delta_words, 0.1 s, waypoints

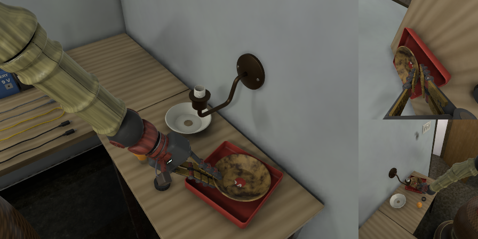R 58 625 446, 70 71 3, -71 71 -3, 10. Camera 662, -3 68 73, 100 5 0

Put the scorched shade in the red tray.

R right 0 tipaway 0 open 3
